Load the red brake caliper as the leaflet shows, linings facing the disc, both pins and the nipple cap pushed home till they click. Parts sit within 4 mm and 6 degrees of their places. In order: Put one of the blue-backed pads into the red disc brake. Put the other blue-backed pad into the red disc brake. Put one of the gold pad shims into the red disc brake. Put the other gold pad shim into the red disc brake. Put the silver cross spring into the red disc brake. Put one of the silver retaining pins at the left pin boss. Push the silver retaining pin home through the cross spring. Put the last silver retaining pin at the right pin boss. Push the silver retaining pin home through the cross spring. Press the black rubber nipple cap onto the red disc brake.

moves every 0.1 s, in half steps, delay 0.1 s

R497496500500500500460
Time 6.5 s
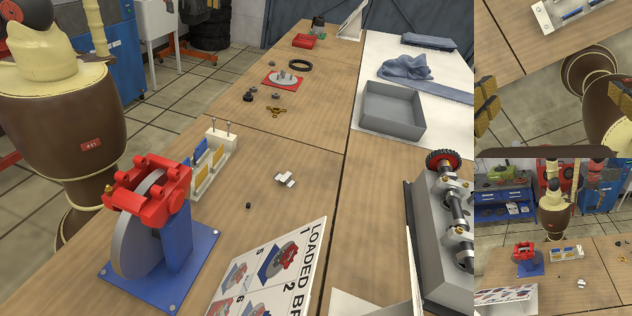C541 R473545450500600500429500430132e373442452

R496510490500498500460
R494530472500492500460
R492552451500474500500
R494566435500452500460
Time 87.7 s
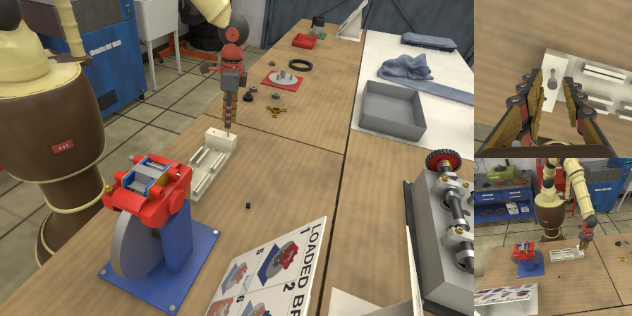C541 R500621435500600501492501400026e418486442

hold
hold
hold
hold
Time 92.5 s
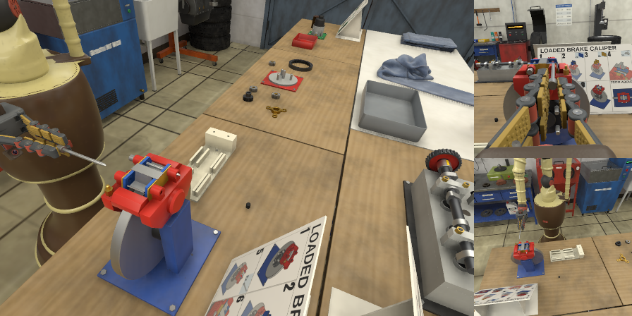C541 R421582344593499463463500407010e349482398

hold
hold
R500498503
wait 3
R503504503
R507510501500502500500
R510514501
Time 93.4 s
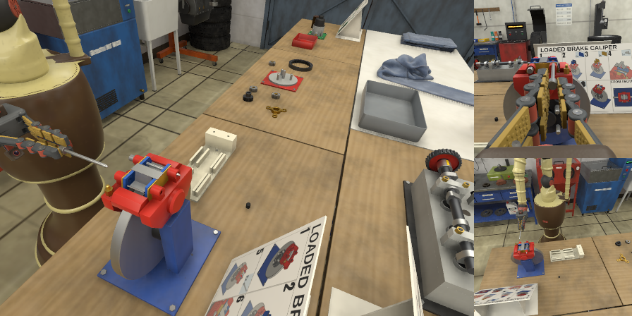C541 R422583344593500463463500407010e350483397

R510514504500502500500
R507510501
R507504499
R508498497
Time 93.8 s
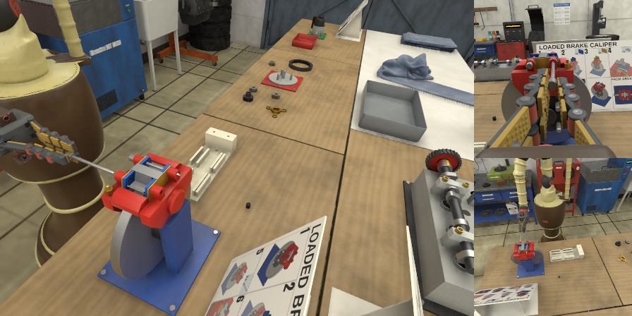C541 R424586344592499461461501408010e352485396

R510496498
R511496497
R511498497
R507498499
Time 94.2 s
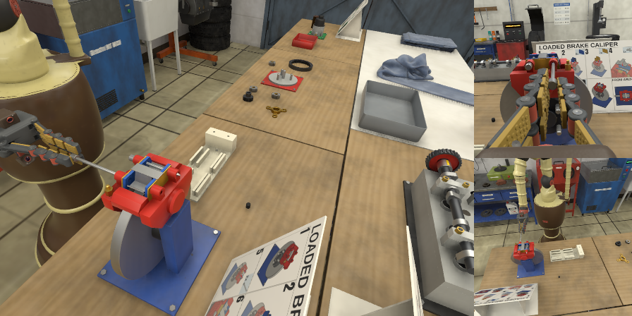C541 R427587343592500461461501408010e354486395

R503496500
hold
hold
R511496497
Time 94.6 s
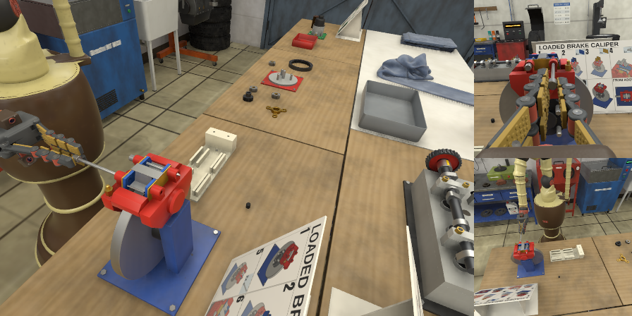C541 R427587342592500461461501408010e354486396

R524496490
R534498486
R535498487
R530496490
